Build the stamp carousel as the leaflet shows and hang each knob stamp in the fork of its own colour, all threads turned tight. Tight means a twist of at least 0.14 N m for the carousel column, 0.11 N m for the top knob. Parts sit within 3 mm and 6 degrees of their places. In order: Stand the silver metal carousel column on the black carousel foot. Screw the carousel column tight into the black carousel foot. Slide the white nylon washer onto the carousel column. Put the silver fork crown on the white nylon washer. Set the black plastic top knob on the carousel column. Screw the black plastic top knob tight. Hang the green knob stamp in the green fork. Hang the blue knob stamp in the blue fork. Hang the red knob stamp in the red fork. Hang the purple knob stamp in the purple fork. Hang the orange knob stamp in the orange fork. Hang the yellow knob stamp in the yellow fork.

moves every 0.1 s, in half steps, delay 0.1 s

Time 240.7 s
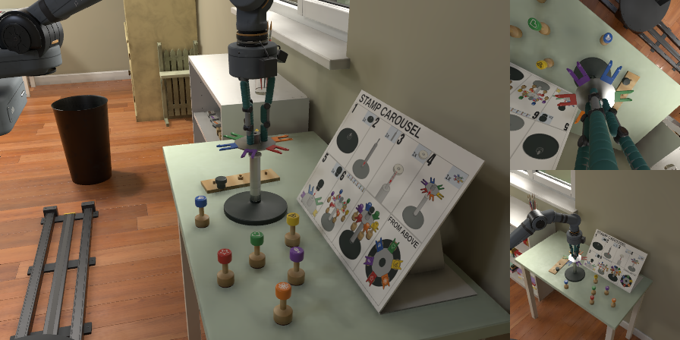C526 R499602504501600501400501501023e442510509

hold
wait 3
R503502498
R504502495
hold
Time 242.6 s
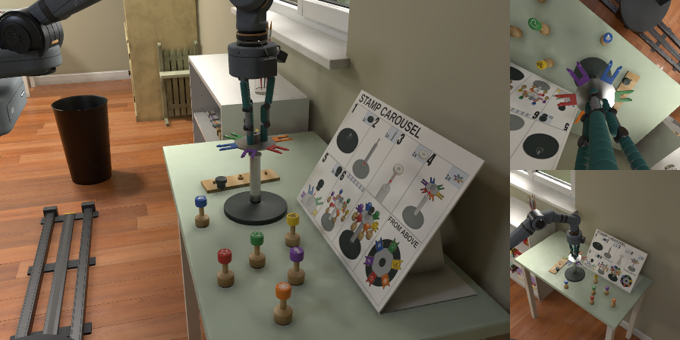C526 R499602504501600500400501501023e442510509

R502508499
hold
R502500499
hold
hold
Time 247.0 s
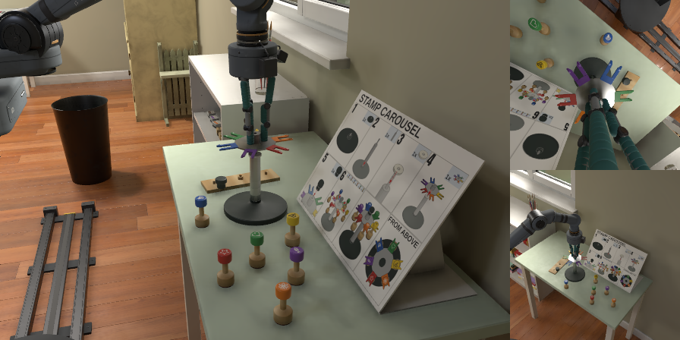C526 R499602504501600501400501501023e442510509

R502504499
R503504498
R502504496
R500504497
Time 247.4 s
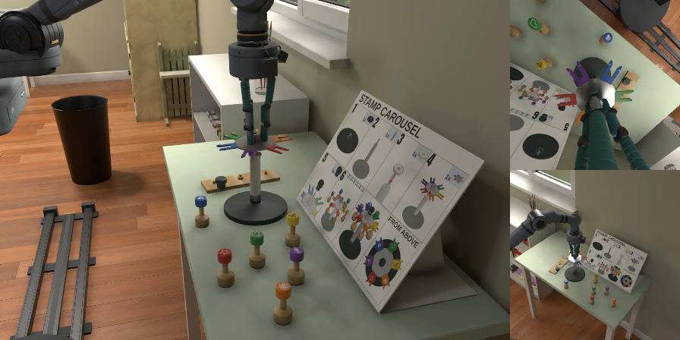C526 R499602504501600501400501501023e442510509

R498504497
hold
hold
R496506498
hold
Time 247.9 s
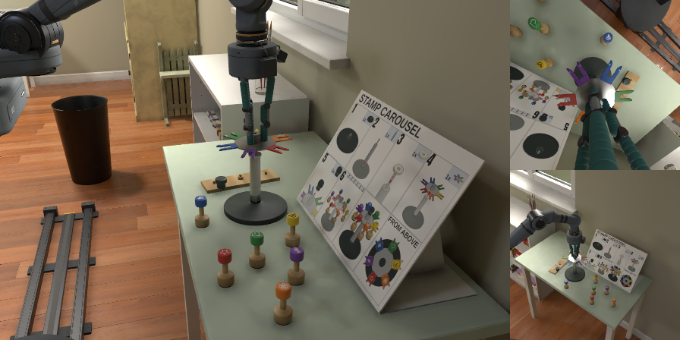C526 R499602504502600501400502501023e442509509

R494504499
R496504501
R497506502
R498504504
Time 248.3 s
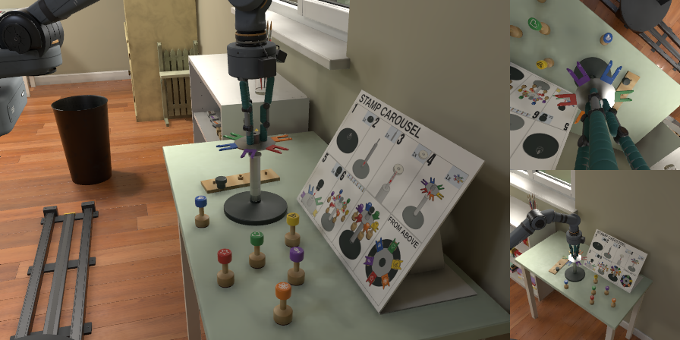C526 R499602504502600501400502501023e441509509

hold
R501506504
R504504505
hold
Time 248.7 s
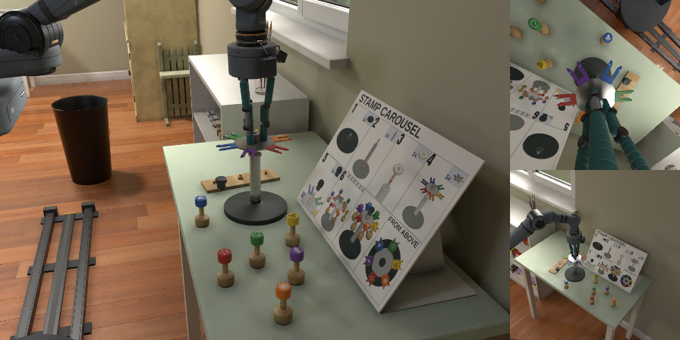C526 R499602504501600500400501501023e442510510

R504504502
R501500502
R501500502
R501502502
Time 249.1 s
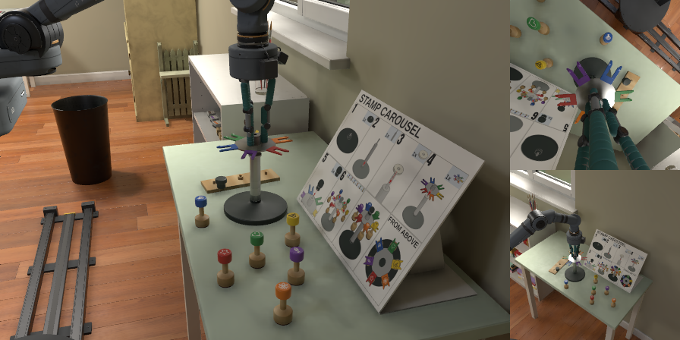C526 R499603504501600500400501501023e442510510

R501504502
R501506502500500500500
R500504500498500501500
R500504500
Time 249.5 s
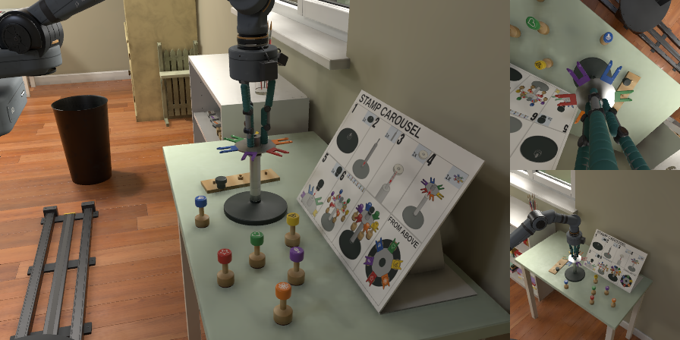C526 R499604504501600500400501501023e443511510

R500504500
R500504500
R500504500
R500504500
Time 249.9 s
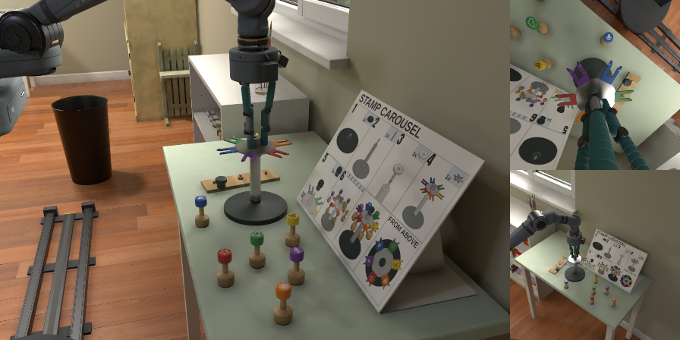C526 R499605504501600500400501501023e443511510

R500504500
R500506500
R500506500
R500504500498500501500
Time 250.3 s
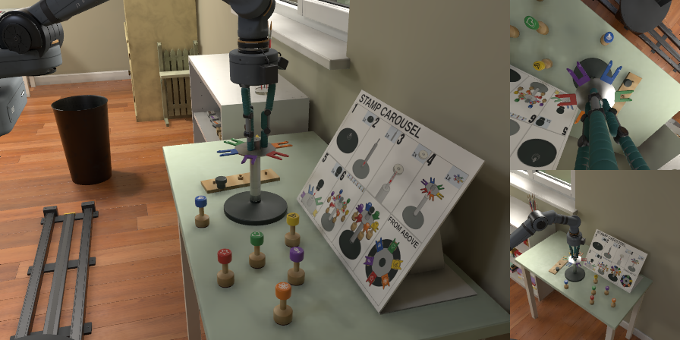C526 R499606504500600500400500501023e443512510

R500504500
R500504500
R500504500
R500504500
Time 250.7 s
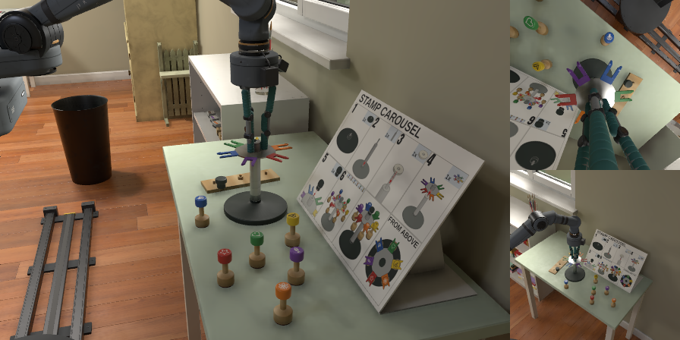C526 R499607504500600499400500501023e444512510

R500504500
R500504500
R500504500
R500506500
